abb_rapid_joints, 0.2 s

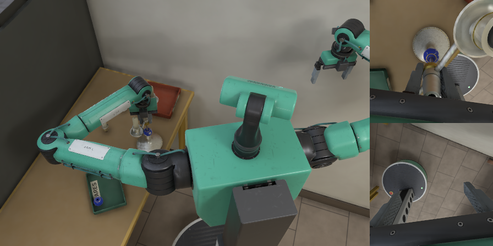R joints 17 113 7 126 -58 96 -144, 354 -415 1231, 0 0 -100, 0 -100 0, 110. L joints 70 61 -75 123 -100 93 56, 475 275 976, 1 0 -100, -8 -100 0, 28. Torso joints 677. Base. Camera -460 257 2207, 58 -9 -81, -17 -98 -1
T_ROB_R: MoveAbsJ [16.7,112.7,7.4,126.3,-57.5,95.7,-143.9], vmax, fine, tool0;
T_ROB_R: g_MoveTo 110.0;
T_ROB_L: MoveAbsJ [70.0,60.6,-74.9,122.9,-99.9,92.6,56.4], vmax, fine, tool0;
T_ROB_L: g_MoveTo 28.4;
Set_torso [676.6];
Set_base [0.0,0.0,0.0];

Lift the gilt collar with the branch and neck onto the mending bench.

T_ROB_R: MoveAbsJ [16.8,112.7,7.3,126.4,-57.5,95.8,-143.9], vmax, fine, tool0;
T_ROB_L: MoveAbsJ [72.8,60.8,-74.7,123.3,-97.3,94.2,56.7], vmax, fine, tool0;
T_ROB_L: g_MoveTo 0.0;
Set_base [-0.1,0.0,0.0];
